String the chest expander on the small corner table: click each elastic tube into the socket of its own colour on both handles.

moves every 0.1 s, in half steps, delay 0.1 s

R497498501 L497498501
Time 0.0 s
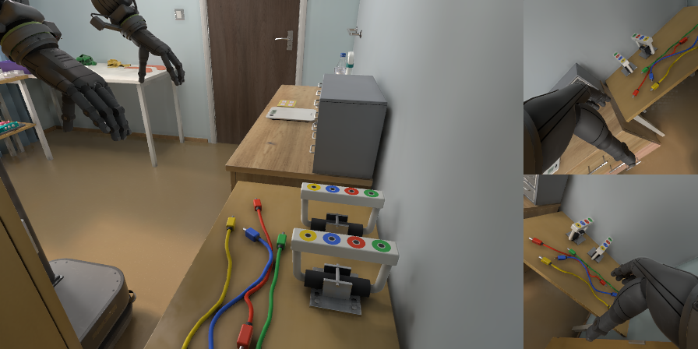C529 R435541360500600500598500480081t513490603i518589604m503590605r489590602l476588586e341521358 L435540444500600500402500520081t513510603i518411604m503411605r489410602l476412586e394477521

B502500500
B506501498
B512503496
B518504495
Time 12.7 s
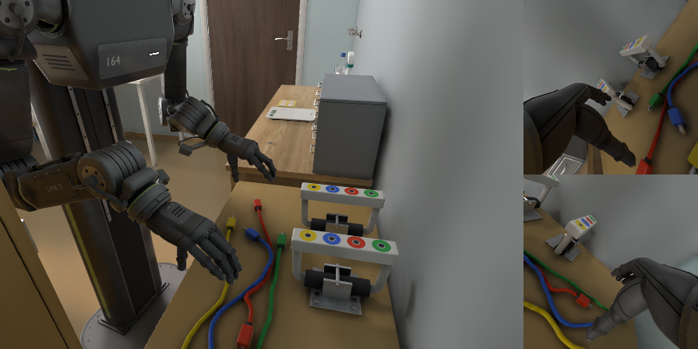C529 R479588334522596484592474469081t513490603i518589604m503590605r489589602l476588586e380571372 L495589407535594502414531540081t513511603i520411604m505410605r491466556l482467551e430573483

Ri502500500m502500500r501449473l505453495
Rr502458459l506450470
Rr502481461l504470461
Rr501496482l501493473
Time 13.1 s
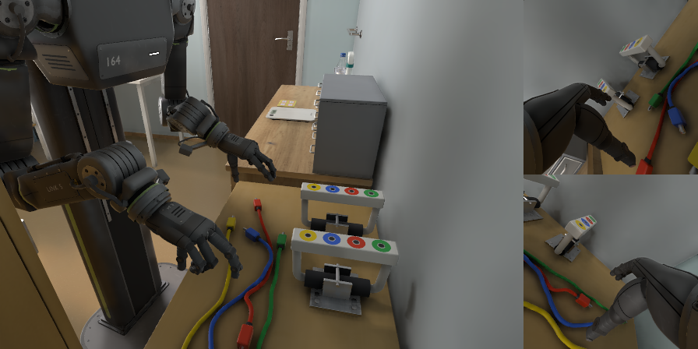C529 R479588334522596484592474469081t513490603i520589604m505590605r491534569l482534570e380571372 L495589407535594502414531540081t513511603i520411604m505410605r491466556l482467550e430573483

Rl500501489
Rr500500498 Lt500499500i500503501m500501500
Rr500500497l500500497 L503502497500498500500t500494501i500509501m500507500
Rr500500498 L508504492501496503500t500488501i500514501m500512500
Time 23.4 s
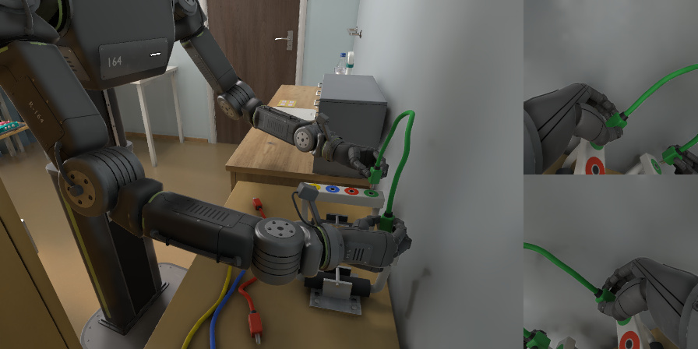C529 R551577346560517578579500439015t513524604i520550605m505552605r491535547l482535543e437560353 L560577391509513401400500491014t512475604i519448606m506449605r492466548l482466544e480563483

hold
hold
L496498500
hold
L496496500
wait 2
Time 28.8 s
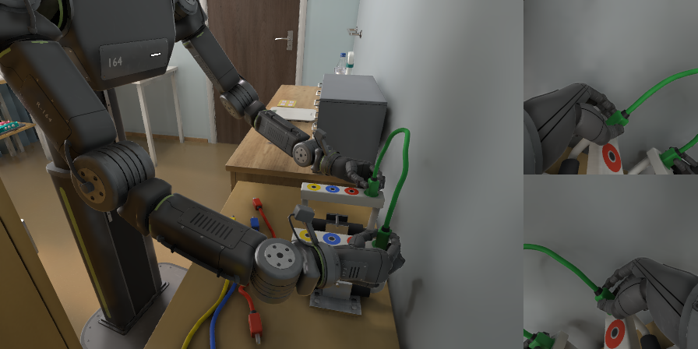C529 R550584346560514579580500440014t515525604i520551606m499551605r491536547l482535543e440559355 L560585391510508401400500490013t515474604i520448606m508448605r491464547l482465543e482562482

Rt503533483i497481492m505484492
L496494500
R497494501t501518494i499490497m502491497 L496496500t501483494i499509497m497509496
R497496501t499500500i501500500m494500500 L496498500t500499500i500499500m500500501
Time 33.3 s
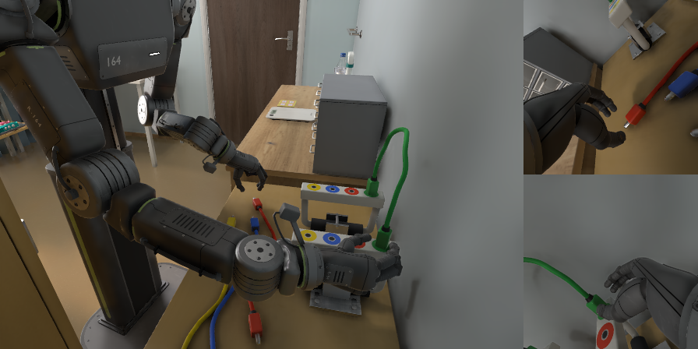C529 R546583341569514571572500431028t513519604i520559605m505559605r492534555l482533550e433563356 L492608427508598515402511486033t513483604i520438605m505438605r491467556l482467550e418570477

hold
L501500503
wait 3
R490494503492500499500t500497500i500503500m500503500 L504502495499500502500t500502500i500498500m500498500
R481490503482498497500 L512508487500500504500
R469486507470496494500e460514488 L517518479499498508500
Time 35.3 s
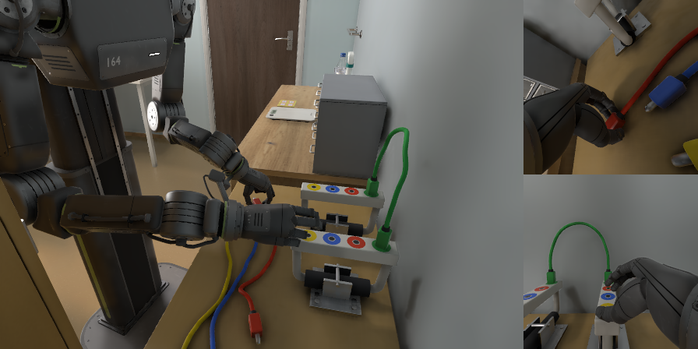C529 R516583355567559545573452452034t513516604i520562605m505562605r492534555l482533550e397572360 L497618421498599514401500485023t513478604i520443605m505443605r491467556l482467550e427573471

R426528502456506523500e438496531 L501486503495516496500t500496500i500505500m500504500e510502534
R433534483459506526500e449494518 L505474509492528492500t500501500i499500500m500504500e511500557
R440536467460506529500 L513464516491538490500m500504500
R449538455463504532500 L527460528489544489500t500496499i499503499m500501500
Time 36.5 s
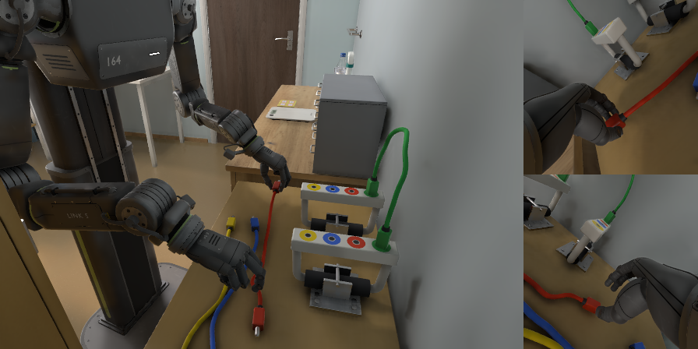C529 R491603337526596492593473475034t513516604i520562605m505562605r492534555l482533550e386571361 L511610430516599497408516535015t512475604i520448605m505448605r491467552l482467546e440569502

R494528489482496529500 Lr500500498l500499498
R498518495488496519500 L499498502
R498508499494498510500
Lr500499498l500499499
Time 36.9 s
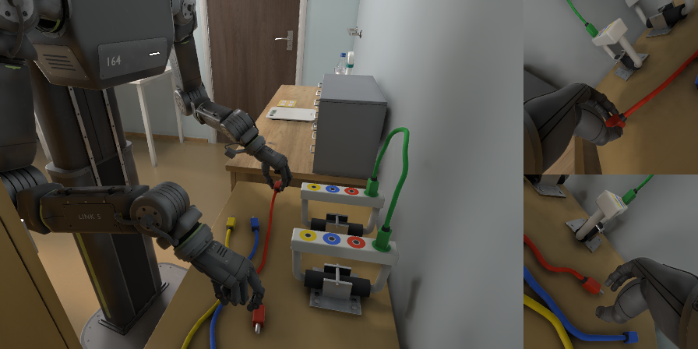C529 R490608334509598482597487480034t513516604i520562605m505562605r492534555l482533550e390571360 L511610431516599496408516536015t512475604i519448605m505448605r492467549l482466544e440568504

hold
hold
hold
R509500504501500503500t500498500i500502500m500502500
R519504506500500504500 Lr500499499
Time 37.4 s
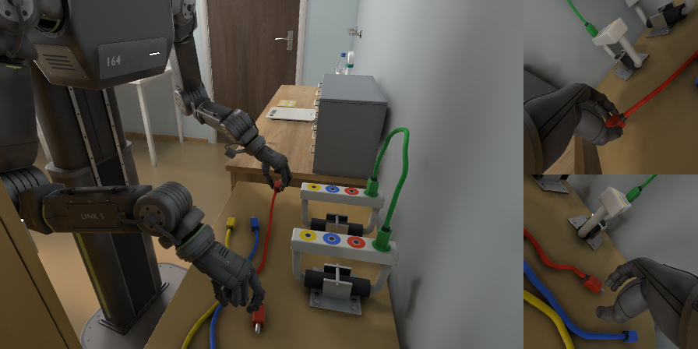C529 R490609334507598481597489480034t513516604i520562605m505562605r492534555l482533550e390571359 L511610431516599496408516536015t512475604i519448605m505448605r492466548l482465543e441568504

R535514510501500507500
R543524511503502510500
R543536511503502510500
R535542510502502512500
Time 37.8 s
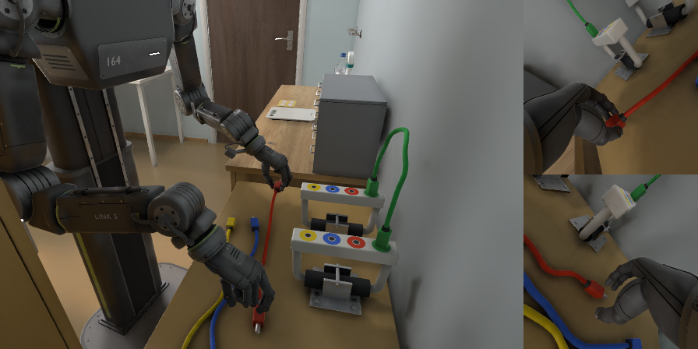C529 R494611335503598482598493480037t512514604i520564605m505564605r492534555l482533550e396572360 L511610431516599496408516536015t512475604i519448605m505448605r492465547l482465543e441568503

R523538507503500510500
R511530505501500507500t500503500i500497500m500498500e523498492
R503518503t500506500i500495500m500495500e511498489
Ri500495500
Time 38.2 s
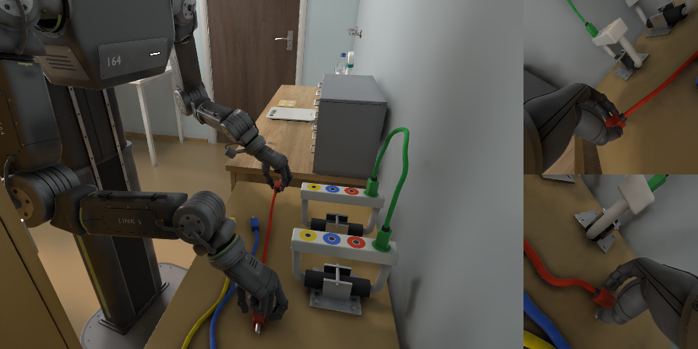C529 R499617337498598483598499479036t512515604i520564605m505564605r492534555l482533550e403572361 L511610431516599496408516536015t512475604i519448605m505448605r492465547l482465543e440568504

R498502504t500505500i500495500m500495500
Rt500504500i500495500m500495500
R498500504t500504500i500495500m500495500
R498498504502500501500t500504500i500495500m500495500
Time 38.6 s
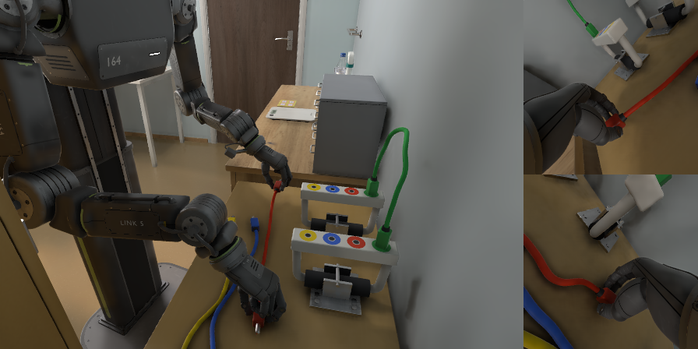C529 R499618337497598483598499479023t513521604i520557605m505557605r492534555l482533550e404572360 L511610431516599496408516536015t512475604i519448605m505448605r492465547l482465543e440568504

R499492502508502497500t500504500i500495500m500495500 L501496498493502497500
R498484499516504493500t500499500i500495500m500501500 L504492495483506493500
R499472497525506487500t500502499i500499499m500499499 L510484491473510491500
R497458497533508483500t501511497i499497498m500495498r500500499 L514476486463514489500
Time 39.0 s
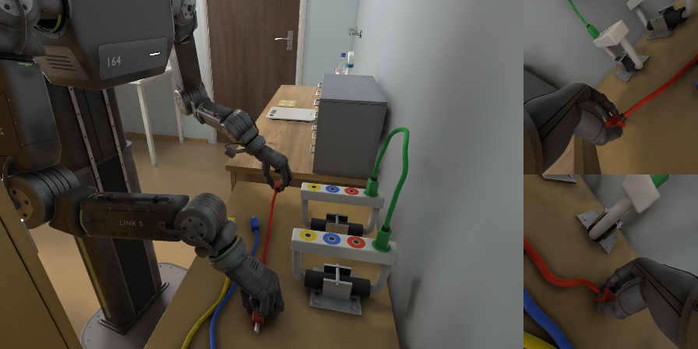C529 R499618337498599486598499478018t513523605i520552606m505554606r492534555l482533550e403572359 L512609430517598493409519537015t512475604i519448605m505448605r492465547l482465543e440568504

R499444497538510481500t502519494i499494497m500491497r500500497l500500498 L522468479457516489500
R502432496541510480500t502522492i499490497m499490496l501500498 L527462472454516490500
R505424498543510481500 L533456468453518494500
R509420499543510481500t502520493i498490497r500500498l501501498 L536454465452518495500
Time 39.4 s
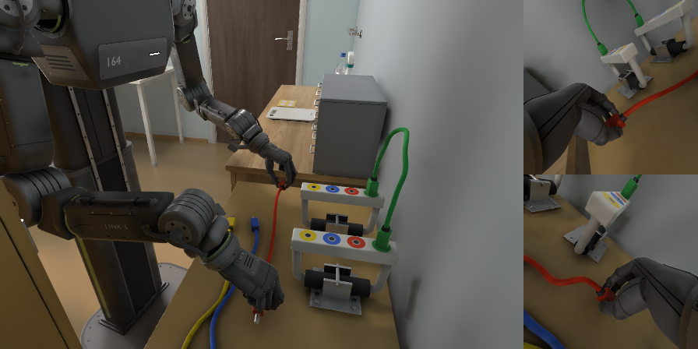C529 R499610338507600506596495473015t513525604i520552605m505553605r492534553l482533548e401571357 L515605426522593471413532538015t512475604i519448605m505448605r492465547l482465543e442566509

R513418501543510481500m500490496r500500498 L539454464451518499500
R518420503543510479500r500500498l500500498 L539452462452516502500
R526422506541508478500 L541454463451514508500
R531426508543508479500r500500498l500500498 L541454463454512511500
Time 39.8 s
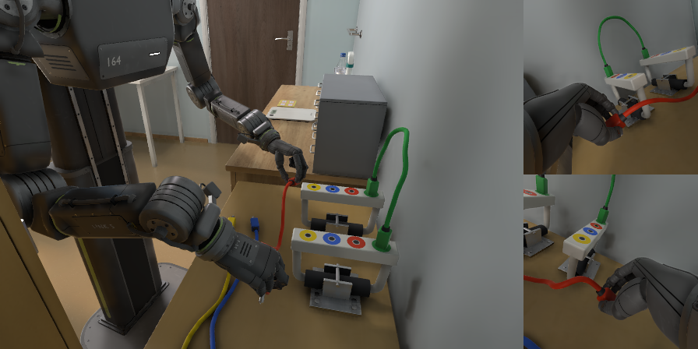C529 R502597338518594528594492466015t513525604i519552605m505553605r492534551l482534546e402571355 L522597419519582445418544537015t512475604i519448605m505448605r492465547l482465543e450563512

R541432510543510481500 L544456462454510518500
R549438513543510481500e539496501 L544456462455506520500
R556446517541510480500r500501499l500501499e537494494 L545458460457502526500
R560454518541510478500e538494496 L543458459460498529500
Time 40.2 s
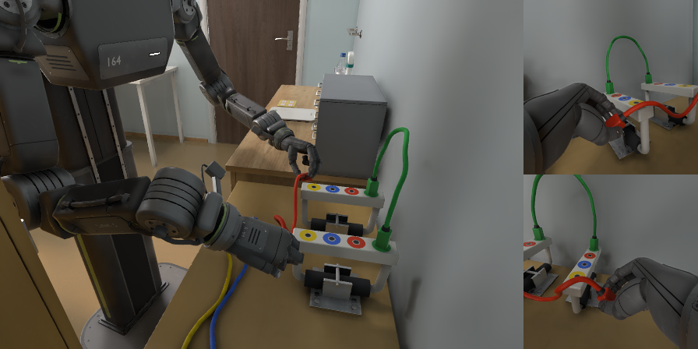C529 R509585341530582548591491459015t513525604i519552605m505553605r492534549l482534544e407570355 L528590412509566425416546530015t512475604i519448605m505448605r492465547l482465543e462561512

R563462520541510478500e538492492 L544460457461496532500
R568468519543510479500t501519493r500501499l500500499e542490493 L546462456463492532500
R572474519543510479500e541488489 L546464456464488535500
R575482518543510481500e543486485 L547466454466486536500
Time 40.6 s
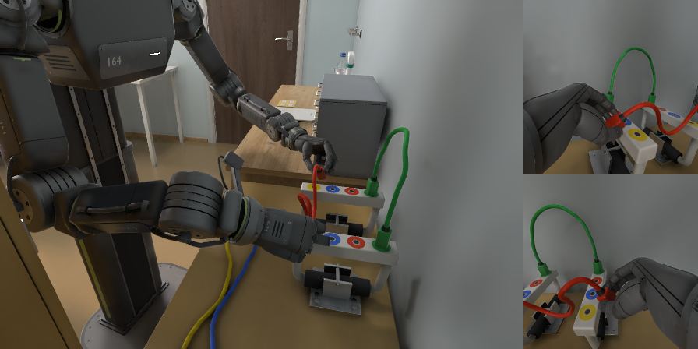C529 R519578344541565564587492452015t513525604i519552605m505553605r492535548l482535543e413569354 L536583405501548412409537519015t512475604i519448605m505448605r492465547l482465543e471560507

R574490515543512481500e542486487 L546472456468484535500
R570498514541512480500e542486492 L545478458468482535500
R560506512541512478500e539488499 L541486463469480533500
R549512507541512480500e537490504 L534494471471478534500
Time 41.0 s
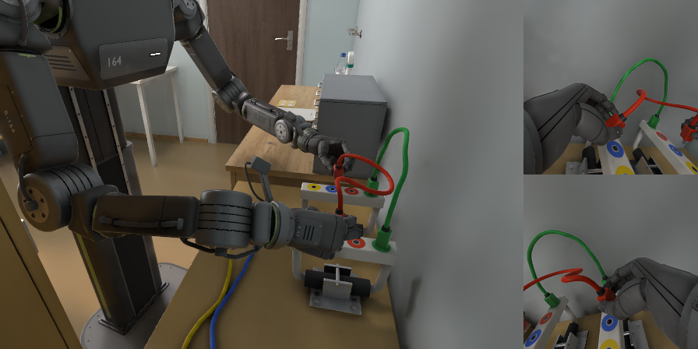C529 R532575347551543575584495446015t513525604i519552605m505553605r492535547l482535543e420567352 L544578398501531405402520505015t512475604i519448605m505448605r492465547l482465543e473563498

R535512504535510482500e529492503 L524500478475480529500i499512496r500499500
R523510501528508485500e523492503 L516504487480482522500
R513506501518506492500e514494502 L508504492488488514500
Re508496501
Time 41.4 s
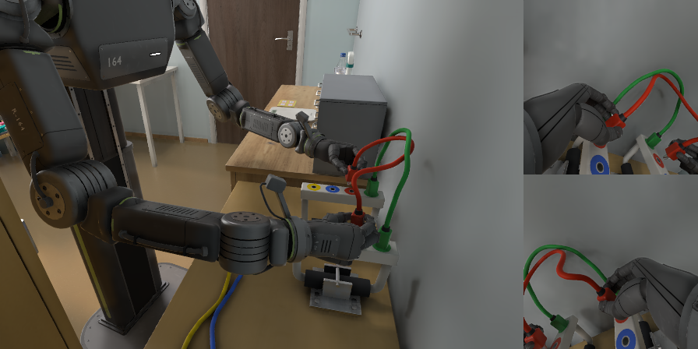C529 R539576349558521578581498441015t513525604i519552605m505553605r492535547l482535543e425565352 L549577394508517402400503493015t512475604i520448605m505448605r492464547l482465543e470568487

hold
L499498502
hold
hold
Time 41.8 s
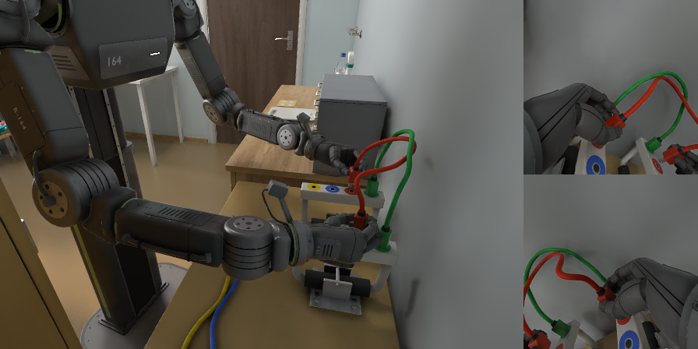C529 R540577349560517578580500439015t513525604i519552605m505553605r492535547l482535543e425565353 L550577393510514402401500490015t512475604i520448605m505448605r492464547l482465543e468569484

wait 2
L498496499
hold
Lt504481494m500509496
hold
L497498501
hold
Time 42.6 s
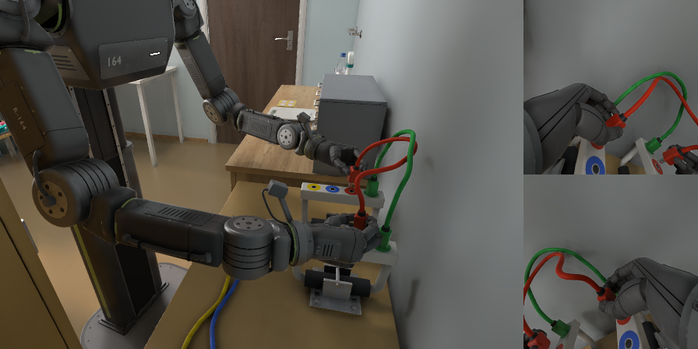C529 R540577349560517578580500439015t513525604i519552605m505553605r492535547l482535543e425565353 L550577393510514402401500490015t513476604i520448605m505449605r492464547l482465543e468569484

hold
R497500503497500501500 L499502497496500500500
R496502505494500504500e493498484 L502506494492500499500
R493504506491500505500e491496479 L503508493488500497500
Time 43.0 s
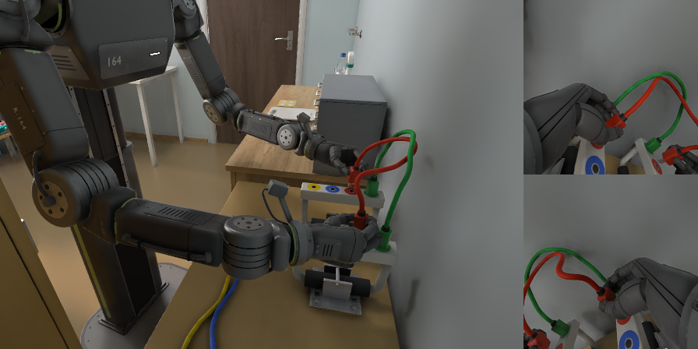C529 R540577349560518578580500439015t513525604i519552605m505553605r492535547l482535543e425565353 L550577393510513401401500490015t513476604i520448605m505449605r492464547l482465543e468569484

R494506504491498507500 L502512494487500499500
R495508502 L501512498
R497510503 L500512500
R497510501 L499510502
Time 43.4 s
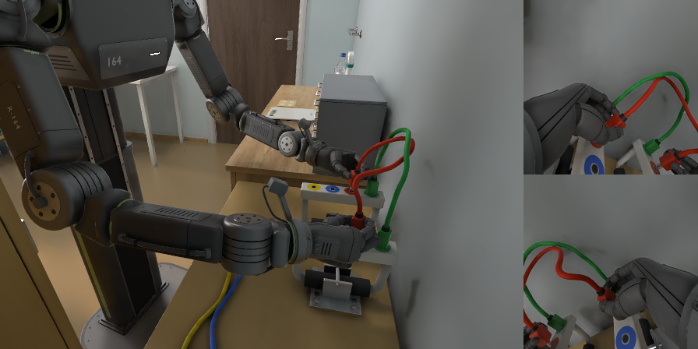C529 R540579349558523578580500440015t513525604i519552605m505553605r492535547l482535543e424564350 L551579392510507401401500490015t513476604i520448605m505449605r492464547l482465543e470568484

R499508502 L497508501
R500504500 L497506503
R501502498 L495502507
R501500498 L492502508
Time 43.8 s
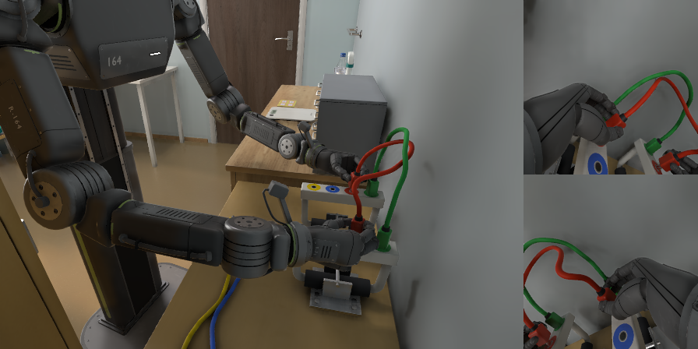C529 R540580349558524578580500440015t513525604i519552605m505553605r492535547l482535543e424564350 L551580392510507401401500490015t513476604i520448605m505449605r492464547l482465543e471567484

R501500498 L492502508t503480493i497512495m500508496
R500504500 L493506506
R499510502e503498497 L494512504
R497514501 L495516502
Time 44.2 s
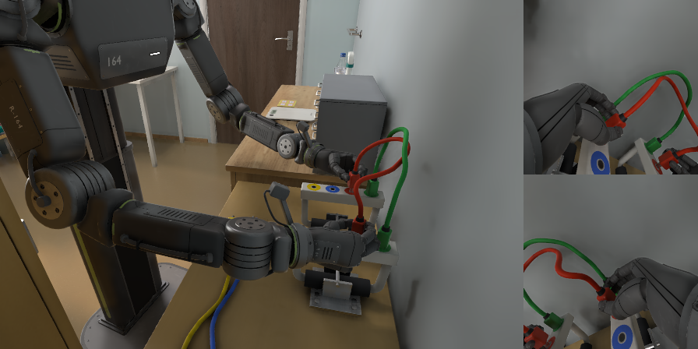C529 R540580349558524578580500440015t513525604i519552605m505553605r492535547l482535543e425564350 L550580393510507401401500490015t512475604i519448605m506448605r492464547l482465543e470567485

R497516501 L495518502
hold
L497508501
hold
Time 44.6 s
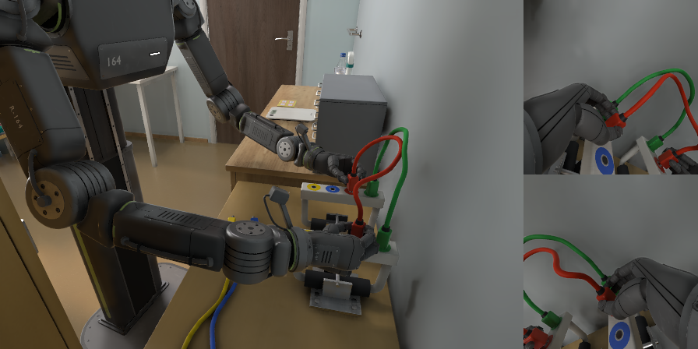C529 R540582349558523578580500440015t514525604i520552605m505553605r492535547l482535543e425564350 L550582393510506401401500490014t512475604i519448605m506447605r492464547l482465543e471567486

Rt499519493m499490495r499501499
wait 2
R497506501t500527488i498485494m500486493 L497508501t506472488i498516494m498514493
Rt501531486i498483493m500484492 Lt506469485i498518492m498516491
R497510503t501532485i497482493m499483492 L496510500t506469485
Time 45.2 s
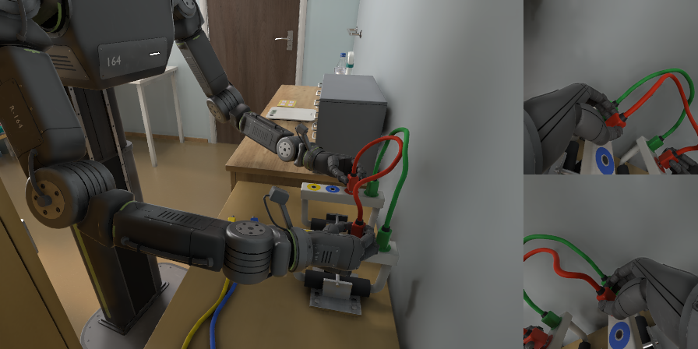C529 R540582349558523578580500440014t514526604i520552605m505553605r491536547l481535543e425564350 L550582393510506401401500490014t513475604i520448605m506447605r492464547l482465543e471567486

R497512503i497483493 L496512500m499517491
R497514503 L496514500i494519492
R494518504 L496516500
R494520504499500502500 L496518500m495516492
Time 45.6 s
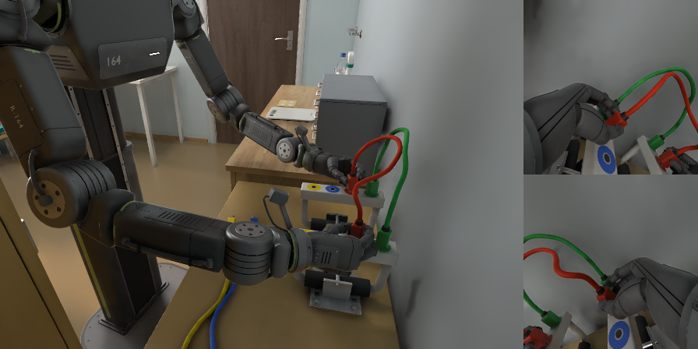C529 R540582349559523578580499440014t514526604i521552605m502552605r491536547l481535543e425564351 L550583393510506401401500490014t515474604i521449605m510448605r492464547l482465543e471567486

R494522504 L494522500
R496524505t503533483m502484492
R494524504 L493522497t502469484i501518493m497516492
hold
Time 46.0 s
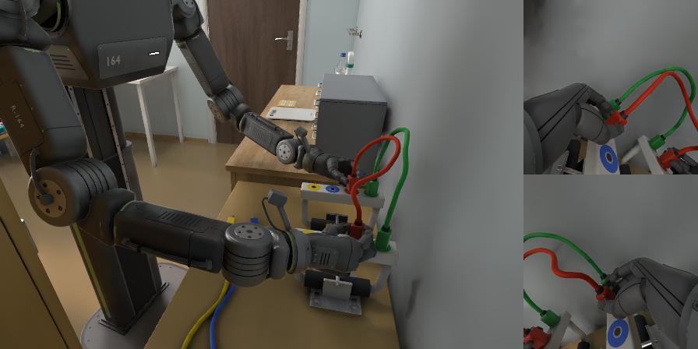C529 R540583349559523577580499440014t516526604i522552605m503553605r491536547l481535543e426564351 L550584394511506401401501489014t516473604i516447605m507447605r492464547l482465543e472567485

L491514501
Rt500531484
Lt500471485i496520491
hold
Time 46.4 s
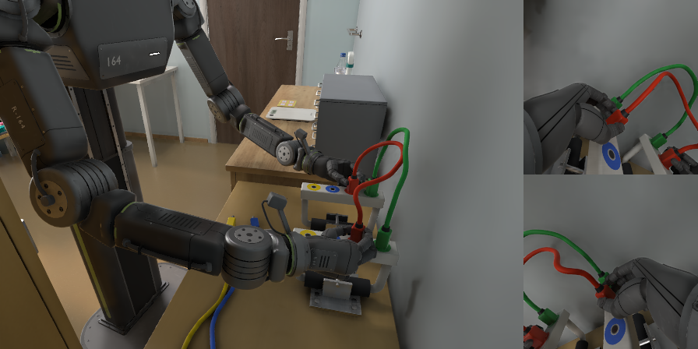C529 R540584349559523577580499440014t517528604i522554606m506554605r491536547l481535543e425565351 L550585393511506401401501489014t518472603i521446606m507446605r492464547l482465543e471567485

hold
R498504504 L496502500
R500496500 L497496501
R500492500 L500492500
R501490498 L500490500i494521491
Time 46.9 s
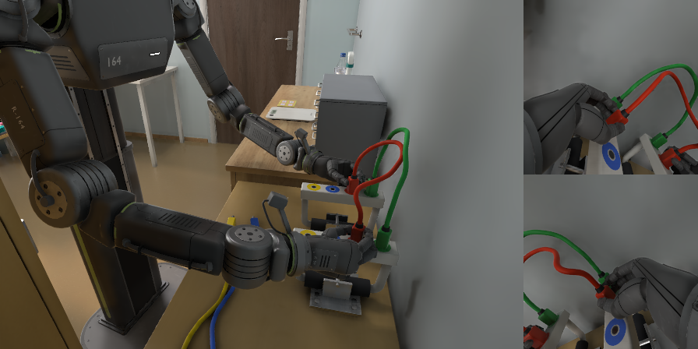C529 R540584349559524577580499440014t516527604i522553606m505554605r491536547l481535543e425565351 L550585393510507401401500490014t518473604i523447605m507446605r492464547l482465543e471567485

hold
R500492500
hold
hold
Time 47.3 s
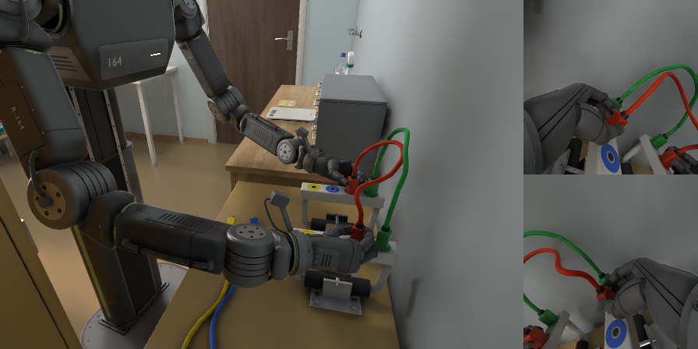C529 R540584349558524578580500440014t515526604i522552605m505553605r491536547l481535543e425564350 L550585393510507401401499490014t516474604i523448605m506448605r492464547l482465543e471567486

Lt503468484m498514493
Rt502525489i497487495m500488494 Lt502475490i495515494m498511495
R497496501t500509498i499495499m500496499 L497498501t501491498i498505499m500504499
R499498502t500499500i500501500m500501500 L497500501t500501500i501500500m501500500
R499500502 L496504500i501499500m501499500
